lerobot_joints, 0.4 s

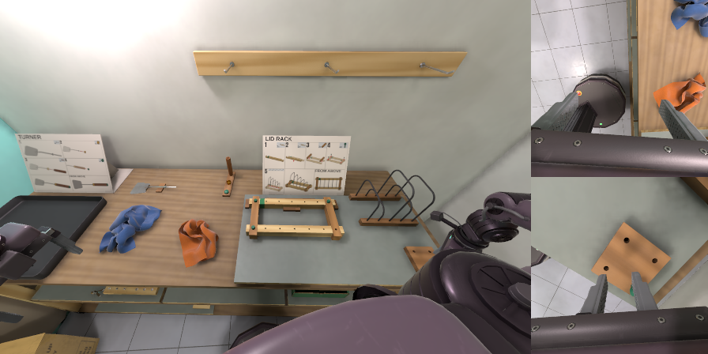R joints 83 121 -112 87 -61 6 39, 117 -666 98, 0 0 -100, 28 -96 0, 32. L joints 154 61 -145 120 -81 24 -167, 398 325 327, 0 0 -100, 84 -54 0, 110. Torso joints 764. Base. Camera 127 -34 719, 65 -28 -70, -39 -92 0
{"right_j1.pos": 82.6, "right_j2.pos": 121.3, "right_j3.pos": -112.3, "right_j4.pos": 86.5, "right_j5.pos": -61.5, "right_j6.pos": 5.6, "right_j7.pos": 39.5, "right_grip.pos": 29, "left_j1.pos": 153.8, "left_j2.pos": 61.5, "left_j3.pos": -145.4, "left_j4.pos": 119.6, "left_j5.pos": -81.2, "left_j6.pos": 24.5, "left_j7.pos": -166.6, "left_grip.pos": 100, "t1.pos": 764.2, "forward.pos": 0.0, "left.pos": 0.0, "turn_left.pos": 0.0}

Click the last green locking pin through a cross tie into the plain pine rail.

{"right_j1.pos": 81.5, "right_j2.pos": 120.0, "right_j3.pos": -115.6, "right_j4.pos": 77.5, "right_j5.pos": -58.2, "right_j6.pos": 10.7, "right_j7.pos": 33.4, "right_grip.pos": 29, "left_j1.pos": 153.7, "left_j2.pos": 61.4, "left_j3.pos": -145.4, "left_j4.pos": 119.5, "left_j5.pos": -81.1, "left_j6.pos": 24.5, "left_j7.pos": -166.7, "left_grip.pos": 100, "t1.pos": 764.4, "forward.pos": 0.1, "left.pos": 0.0, "turn_left.pos": 0.0}
